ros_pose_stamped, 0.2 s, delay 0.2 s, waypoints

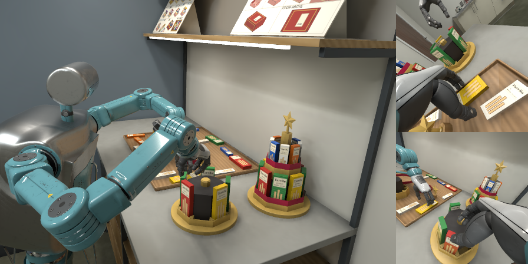R 545 -163 183, -24 37 -90, 84 55 0, 35, tips 15 22 125, 21 71 126, 4 71 125. L 521 120 52, 0 1 -100, -45 89 0, 61, tips 15 -9 125, 21 -85 125, 5 -84 125. Base. Camera 527 -943 568, 5 95 -32, 100 -4 3
right_pose: {position: {x: 0.5445, y: -0.1629, z: 0.1826}, orientation: {x: -0.462, y: -0.857, z: -0.106, w: 0.200}}
right_gripper: {position: 0.0347}
right_thumb: {thumb_x: 0.0147, thumb_y: 0.0215, thumb_z: 0.1250}
right_index: {index_x: 0.0213, index_y: 0.0714, index_z: 0.1258}
right_middle: {middle_x: 0.0036, middle_y: 0.0709, middle_z: 0.1253}
left_pose: {position: {x: 0.5211, y: 0.1200, z: 0.0518}, orientation: {x: -0.233, y: 0.972, z: 0.003, w: 0.001}}
left_gripper: {position: 0.0609}
left_thumb: {thumb_x: 0.0153, thumb_y: -0.0087, thumb_z: 0.1247}
left_index: {index_x: 0.0208, index_y: -0.0849, index_z: 0.1251}
left_middle: {middle_x: 0.0046, middle_y: -0.0843, middle_z: 0.1250}
base: {forward: 0.0000, left: 0.0000, turn_left: 0.000}

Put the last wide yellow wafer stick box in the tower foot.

right_pose: {position: {x: 0.5446, y: -0.1627, z: 0.2215}, orientation: {x: -0.462, y: -0.857, z: -0.106, w: 0.200}}
right_gripper: {position: 0.0358}
right_thumb: {thumb_x: 0.0148, thumb_y: 0.0206, thumb_z: 0.1250}
right_index: {index_x: 0.0213, index_y: 0.0724, index_z: 0.1258}
right_middle: {middle_x: 0.0037, middle_y: 0.0717, middle_z: 0.1253}
left_gripper: {position: 0.0614}
left_thumb: {thumb_x: 0.0154, thumb_y: -0.0086, thumb_z: 0.1247}
left_index: {index_x: 0.0208, index_y: -0.0850, index_z: 0.1250}
left_middle: {middle_x: 0.0046, middle_y: -0.0845, middle_z: 0.1250}
